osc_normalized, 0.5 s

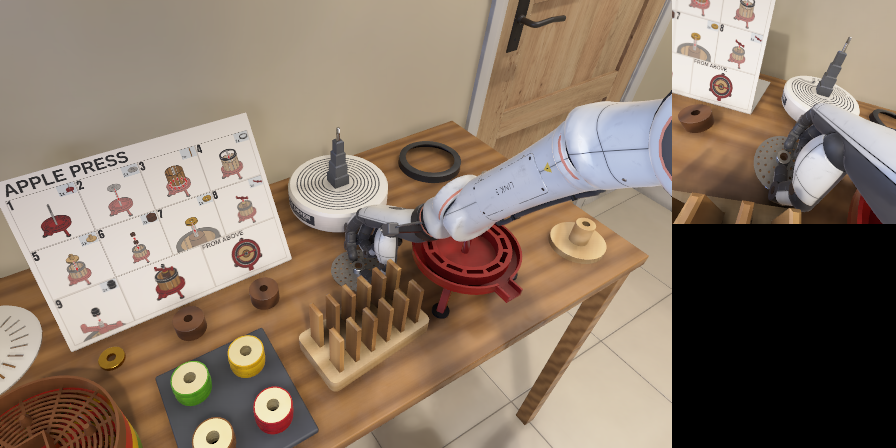R 697 237 1, -9 35 -93, 97 26 0, 19, tips 24 38 154, 24 95 156, 9 62 106, -14 57 94, -30 55 84. Base. Camera 95 372 711, 72 -11 -69, -15 -99 0

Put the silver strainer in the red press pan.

[-0.001, 0.001, -0.015, 0.000, 0.000, 0.000, 0.81, 0.003, 0.033, 0.003, 0.002, -0.023, -0.002, 0.000, 0.000, 0.000, 0.000, 0.000, 0.000, 0.000, 0.000, 0.000, 0.000, 0.000, 0.000]
